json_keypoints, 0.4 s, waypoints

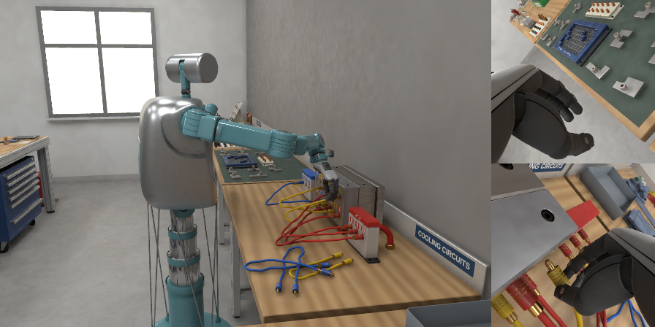R 535 -306 155, 0 3 -100, 5 -100 -3, 7, tips 20 38 123, 22 64 126, 3 56 123. L 274 505 238, 0 0 -100, -34 -94 0, 28, tips 15 -25 124, 21 -68 125, 4 -69 125. Base. Camera -188 -1569 622, 28 93 -23, 96 -29 -1
{"right": {"points": [535.0, -310.0, 275.1, 534.0, -292.7, 155.6, 535.5, -319.7, 154.7], "thumb": [20.2, 38.0, 122.7], "index": [22.3, 63.8, 126.2], "middle": [3.1, 56.4, 123.5]}, "left": {"points": [273.9, 504.6, 357.8, 265.9, 482.2, 237.8, 282.5, 527.3, 237.8], "thumb": [15.0, -25.5, 124.5], "index": [21.0, -68.5, 125.1], "middle": [4.1, -68.7, 124.8]}, "base": [0.0, 0.0, 0.000]}

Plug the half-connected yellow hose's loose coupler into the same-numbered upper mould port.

{"right": {"points": [550.8, -311.0, 280.1, 550.8, -296.9, 160.5, 551.8, -317.4, 159.9], "thumb": [20.8, 71.1, 105.2], "index": [19.5, 34.2, 112.7], "middle": [4.6, 46.8, 118.8]}, "left": {"points": [274.2, 504.5, 358.0, 266.2, 482.1, 237.9, 282.7, 527.2, 238.0], "thumb": [14.9, -24.7, 124.5], "middle": [3.9, -69.4, 124.6]}, "base": [0.1, 0.2, 0.000]}
